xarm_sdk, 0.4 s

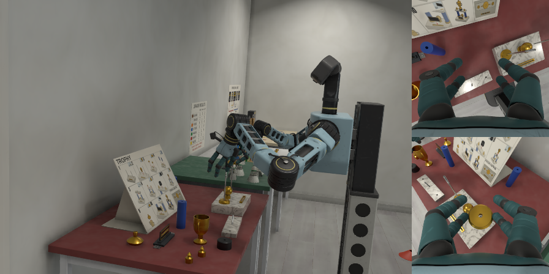R 463 -82 217, 51 59 -63, 75 -66 0, 43, tips 19 -30 131, 19 29 131, -19 31 131, -19 -31 131. L 463 211 222, 34 -25 -91, -35 -93 13, 60, tips 19 38 131, 19 -38 131, -19 -38 131, -19 39 131. Base. Camera 120 1843 587, 24 -96 -14, -97 -25 6
right.set_servo_cartesian([463.5, -81.9, 216.6, -179.7, -51.1, 48.4])
right.set_gripper_position(328)
right.move_thumb(18.6, -29.9, 131.0)
right.move_index(18.6, 29.4, 131.1)
right.move_middle(-18.6, 30.8, 131.2)
right.move_ring(-18.6, -30.6, 131.1)
left.set_servo_cartesian([462.6, 210.9, 221.9, 172.0, -23.8, -17.7])
left.set_gripper_position(457)
left.move_thumb(18.6, 38.2, 131.2)
left.move_index(18.6, -38.1, 131.2)
left.move_middle(-18.6, -37.6, 130.8)
left.move_ring(-18.6, 38.7, 131.0)
base.move(0.0, 0.0, 0.0)

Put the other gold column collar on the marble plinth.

right.set_servo_cartesian([463.4, -82.3, 197.3, -179.7, -51.1, 48.4])
right.set_gripper_position(326)
right.move_thumb(18.6, -29.3, 130.8)
right.move_index(18.6, 29.1, 131.2)
right.move_middle(-18.6, 18.8, 129.2)
right.move_ring(-18.6, -18.6, 129.1)
left.set_servo_cartesian([462.5, 210.9, 221.9, 172.1, -23.8, -17.7])
left.set_gripper_position(460)
left.move_thumb(18.6, 38.4, 131.2)
left.move_index(18.6, -38.4, 131.2)
left.move_middle(-18.6, -38.0, 130.8)
left.move_ring(-18.6, 38.3, 131.0)
base.move(0.1, 0.2, 0.0)
